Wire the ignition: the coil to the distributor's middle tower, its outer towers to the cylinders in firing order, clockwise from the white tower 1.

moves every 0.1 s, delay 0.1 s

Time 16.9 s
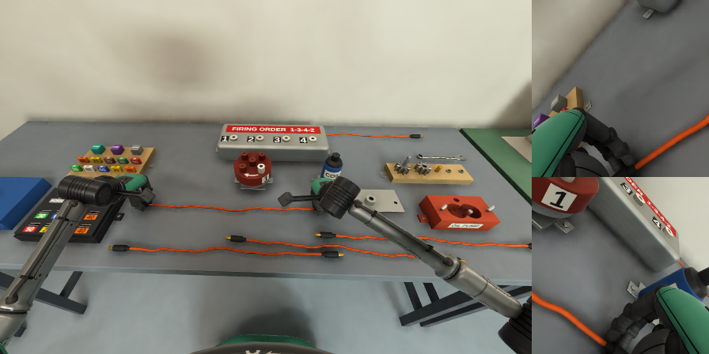C547 R535635342512599504501496600012t515531625i524557626m506558626r490540566l479539560e596593261 L411634345488599503499503400011t515469626i524445626m507442626r490460566l479461560e404600236

Rt501515495i498493497m499491497r500500498l500500498 Lt502477492i498509496m499510495r500500497l500500497
Rt502525491i498490495m499488495r500500497 Lt504471488i497512494m499513493l501500497
Rt503526490i498489495m499487494r500500497l501500497 Lr500500497
Ri497487495r500500497 Lt503472489i497513494m499513494r500500497l501499498
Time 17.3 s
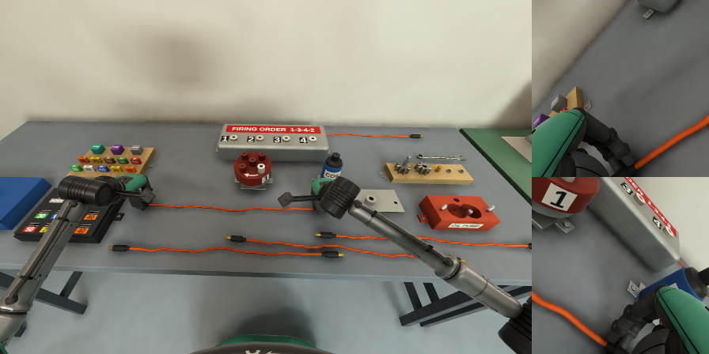C547 R535635342512599504501496600009t515532624i524555625m506557626r490540564l478539558e596593261 L411634345488599504499504400008t515467625i524445626m507442625r491460564l479461557e404600236

Rr500500497l501501497 Ll500500498
Rm499486494r500500497 Lr500500497l500500498
R500501500t503526490r500500497l500500498 L500501500l500500498
R499498500i498486494m499486493r500501497l500500498 L501499500r500500497l500499498
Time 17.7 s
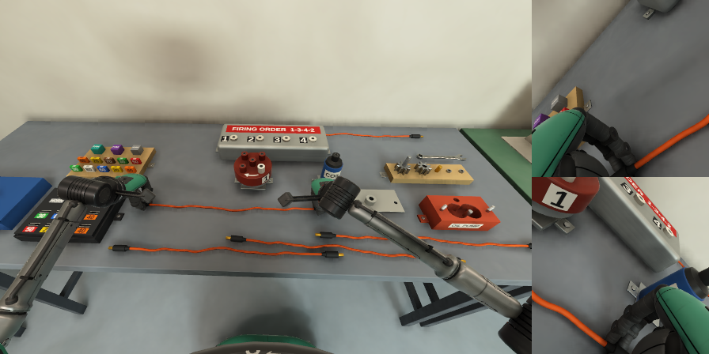C547 R535635342512599504501496600008t515533624i523554626m506557626r490540561l479540555e596593261 L411634345488599504499504400008t515467625i525445625m507442625r491460561l479460555e404600236

R499492500500500501500 L503492500
R498482500500501502500r500501498l500501498 L505483501500500498500r499499498l500499498
R500471501501501504500 L510471502500499496500
R501461503501501508500 L515463502500499493500
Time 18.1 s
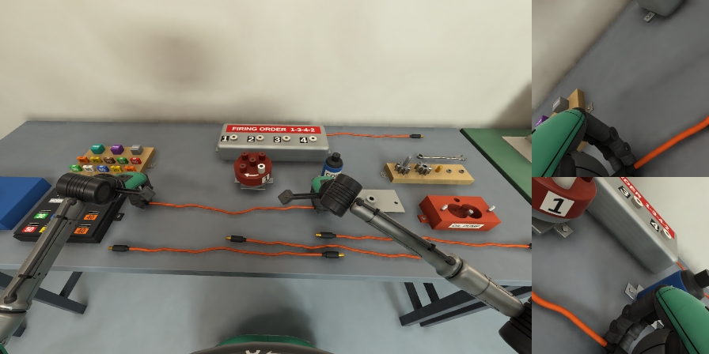C547 R535632341511599503502496600008t515532624i525554626m505557626r490541558l479540553e596592261 L412631344488599503499503400008t515467625i525445625m507442626r490460558l479459553e404599237

R503453504501501511500r499501499l500501499e511488504 L521456503501498490500r500499499l500499499
R504447505502502513500 L524452504501498487500
R506447505502502514500 L525452504501498486500
R507452504502502515500 L524454504501498485500r500498499
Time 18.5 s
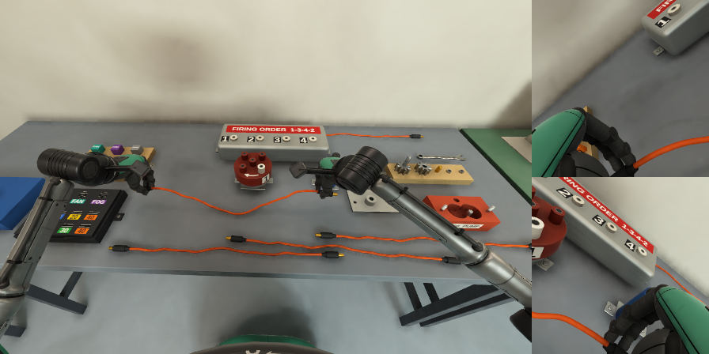C547 R535614343498600505504495600008t515532624i525554626m505557626r490542556l478542551e600589263 L420615346501600504502504400008t515467625i525445625m507442626r490459556l478458551e405599243

R508460504502502516500 L523460504501498484500
R509468504502503518500 L521466504501498483500
R510475504502503519500 L519473504501497482500
R511479504503503519500 L518477504501497481500
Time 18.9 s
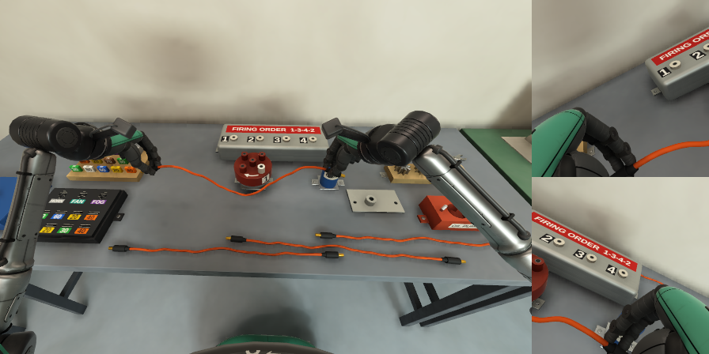C547 R537597345476597508509494599008t515532624i525554626m505557626r490542556l478542551e603586261 L430599348522597506506505400008t515467625i525445625m507442626r490457556l478458551e408600251

R511480504503503519500 L518479504502497480500
R511480504503503519500e508499485 L518480504502497480500
R510480504502503519500 L518480504502497480500
R510481504502503518500 L518480504501498480500
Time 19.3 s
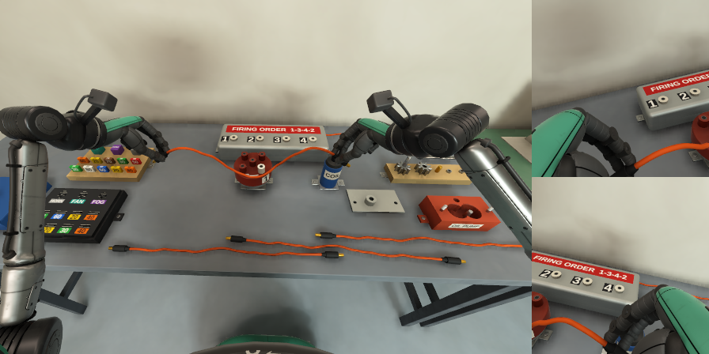C547 R541588347451586512515494599008t515532624i525554626m505556626r490542556l478542551e607586255 L438589350547588510512505401008t515467625i525445625m507442626r490457556l478458551e414602255

R510481504503503519500 L518481504501498480500
R510481504503503519500 L518481503501497481500
R510481504503502519500 L519481503502497481500
R510481504503502519500 L519480503502497480500
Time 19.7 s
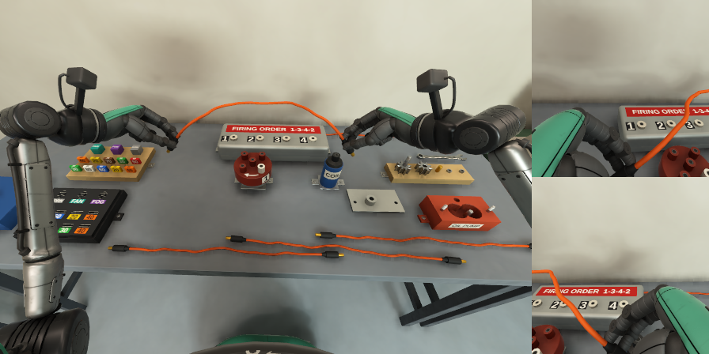C547 R544580349431570517521496598008t516532624i525554626m505556626r490542556l478542551e607588249 L447581351568572514516503401008t515467625i525445625m507442626r490457556l478458551e421604257

R510483503502503518500 L518482504502497481500e513504499
R509484503502503517500 L517483504501497483500e507503497
R507486503502502514500 L514487503501498486500e505502497
R504491502502501509500 L510490501501499490500e504502497
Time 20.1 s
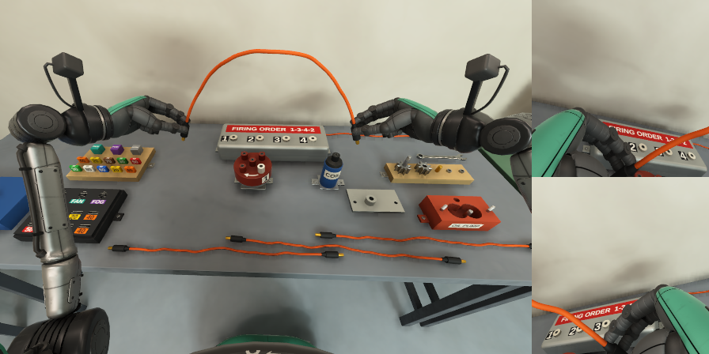C547 R547572351417550522525499597008t516532624i525554625m505556626r490542556l478542551e605591246 L454572353584551518521501402008t515467625i525446625m507442626r490457556l478458551e427606258

R502495501501501505500 L505495501501499494500e500501497
R501498500 L502498500
hold
hold
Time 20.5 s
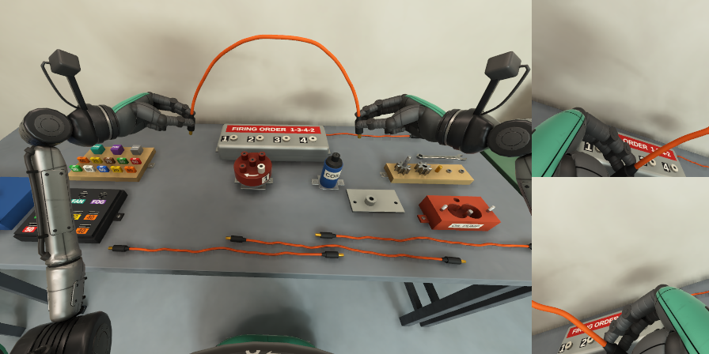C547 R549569351413542524526500597008t515532624i525554625m505556626r490542556l478542551e603593245 L457569354588543520522500403008t515467625i525446625m507442626r490457556l478458551e428606257

hold
hold
hold
hold
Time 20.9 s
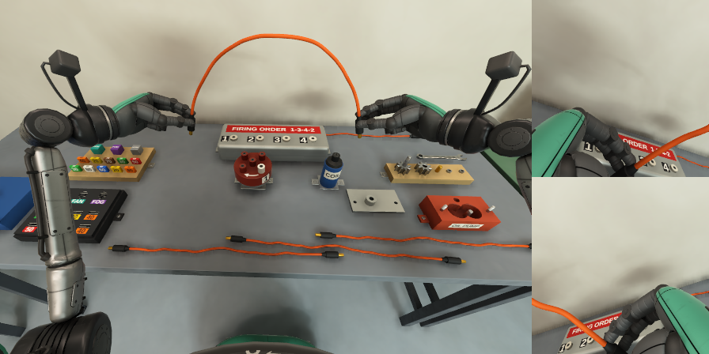C547 R549569351413542524526500597008t516532624i525554625m505556626r490542556l478542551e603593245 L457569354588543520522500403008t515467625i525446625m507442626r490457556l478458551e428606257

hold
B503498500
B510493500
B520486500
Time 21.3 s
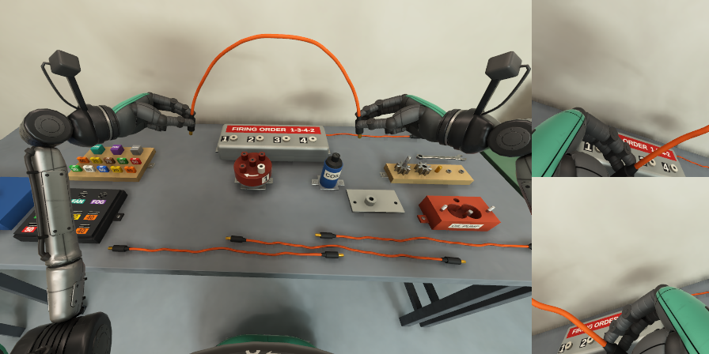C547 R549569352413542524526499597008t516532624i525554625m505556626r490542556l478542551e603593245 L458569354588542520522500403008t515467625i525446625m507442626r490457556l478458551e428606257

B529480500
L504502505 B535475501
B537474501
B534476500
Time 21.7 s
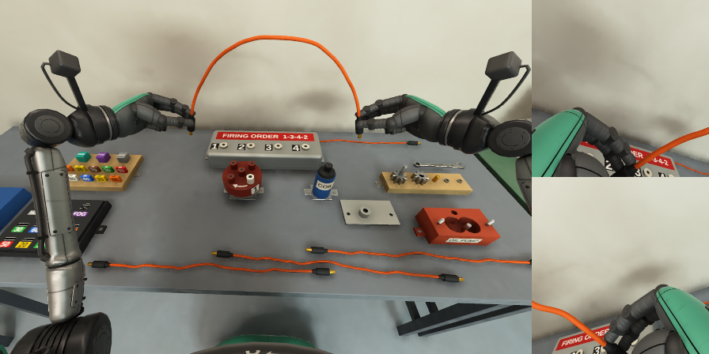C547 R549569351413542524526500596008t516532624i525554625m505556626r490542556l478542551e602593243 L457570353588543520522500403008t515467625i525446625m507442626r490457556l478458551e426606255

B526482500
B516489500
hold
hold
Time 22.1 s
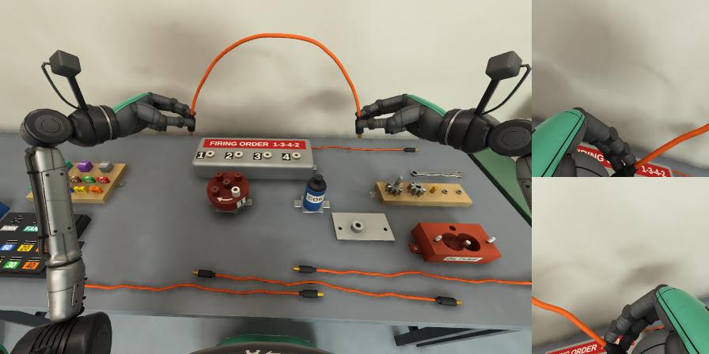C547 R548570351412542524526500597008t516532624i525554625m505556626r490542556l478542551e602593243 L457570353588543520522500403008t515467625i525446625m507442626r490457556l478458551e427606255

hold
hold
hold
hold
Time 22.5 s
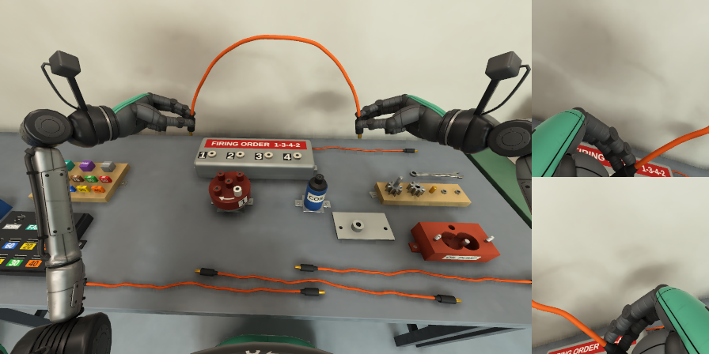C547 R549569352413542524526500597008t516532624i525554625m505556626r490542556l478542551e604593245 L457569354588542520522500403008t515467625i525446625m507442626r490457556l478458551e428606257

hold
hold
hold
hold
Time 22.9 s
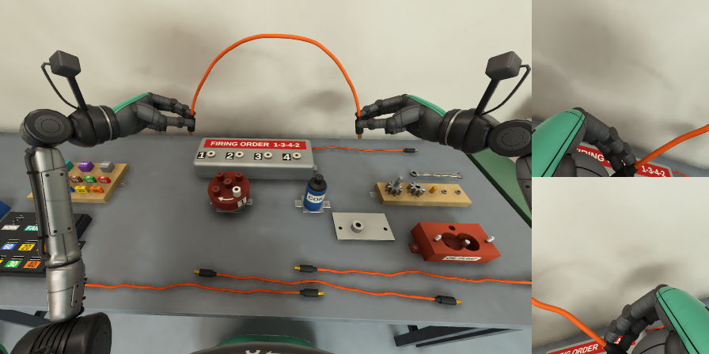C547 R549569351413542524526500597008t516532624i525554625m505556626r490542556l478542551e603593245 L457570354588543520522500403008t515467625i525446625m507442626r490457556l478458551e428606257

hold
hold
R494501500500499501500 L499500500500501500500
R486503501500498502500 L496500500
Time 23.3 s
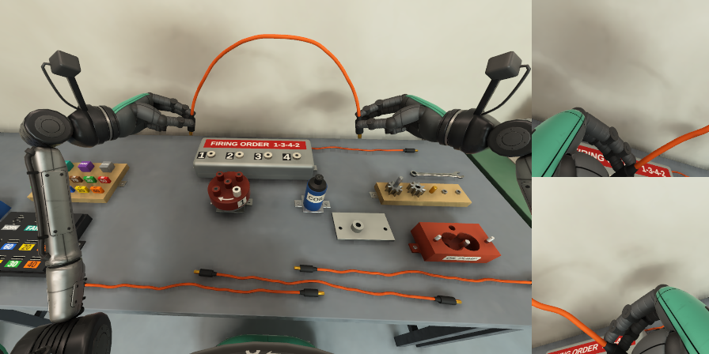C547 R549569351413542524526500597008t516532624i525554625m505556626r490542556l478542551e603593245 L457570353588543520522500403008t515467625i525446625m507442626r490457556l478458551e428606256

R473505502501497504500 L493501501500503500500
R463508503501496505500 L491502502500504501500
R454510504501495507500 L489502502500505501500
R450511505501494507500 L488502502500505501500
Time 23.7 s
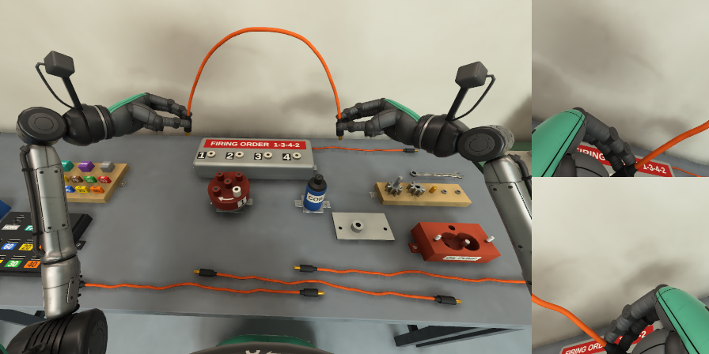C547 R537572352409537520521500598008t516532624i525554625m505556626r490542556l478542551e599596247 L455570354589543516518500402008t515467625i525446625m507442626r490457556l478458551e426606258

R448511505501494508500 L487502501500506501500
R447511504501494508500 L487502502500506501500
R447511504501494508500 L488502502500506501500
R448511504501494507500 L488502502500506501500
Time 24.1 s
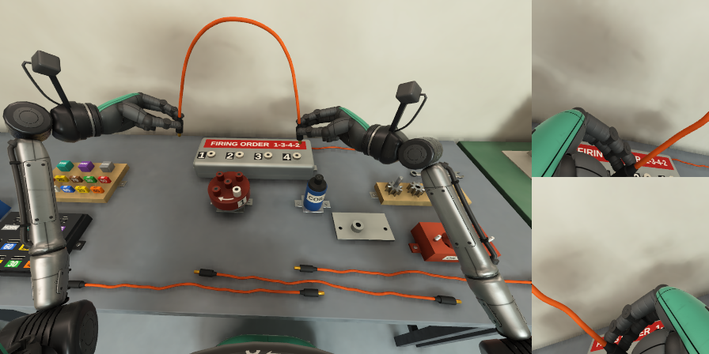C547 R515576353404526512513501599008t515532624i525554625m505556626r490542556l478542551e589601252 L450571354589544509510500400008t515467625i525446625m507442626r490457556l478458551e422603260

R449512504501494507500 L488503501500506501500
R451514504501494507500 L488502501500505501500
R458518503501495506500 L488502502500505501500
R467522503501497504500 L487502502500506501500
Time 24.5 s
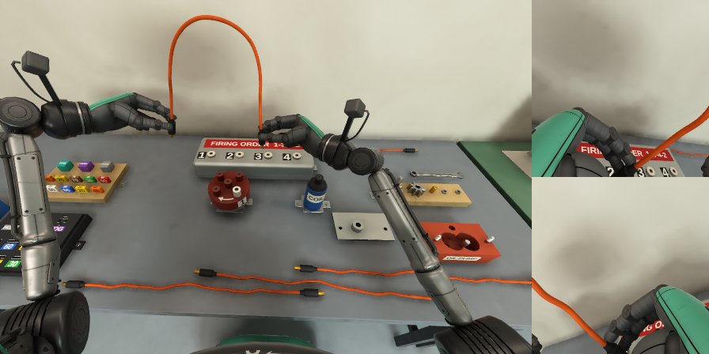C547 R494580354401517504504500600008t515532624i525554625m505556626r490542556l478542551e577604256 L445572355589545502502500400008t515467625i525446625m507442626r490457556l478458551e419601262

R477527501 L488502502500506501500
R484530501500500501500 L488502501500506501500
R489531500 L489501501500505501500
R491528500 L490502501500504501500
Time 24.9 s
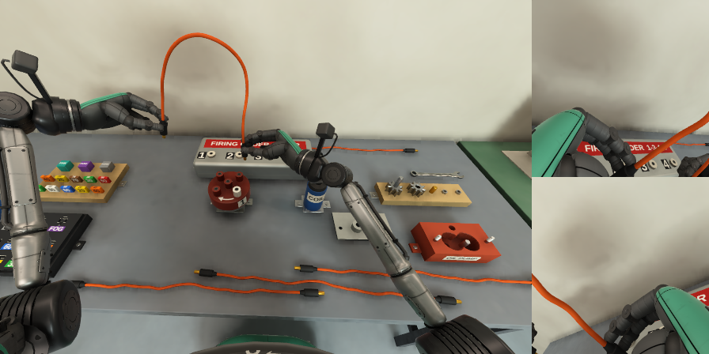C547 R485591355401514502502500600008t515532624i525554625m505556626r490542556l478542551e571606256 L440573355588546494494500400008t515467625i525446625m507442626r490457556l478458551e416598265

R494521500 L493501501500503500500
R496514500 L496501500500503500500
R498506500 L498500500
hold
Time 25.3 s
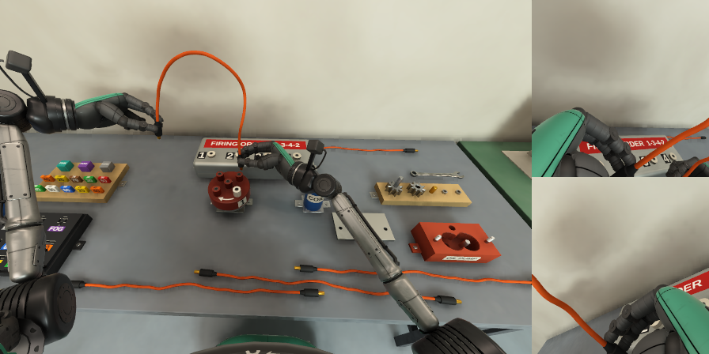C547 R483599354401514502502500600008t515532624i525554625m505556626r490542556l478542551e569607255 L437574355588547490489500401008t515467625i525446625m507442626r490457556l478458551e414596267

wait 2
R500500500
hold
R499501500
R498503500
R498504500501500500500
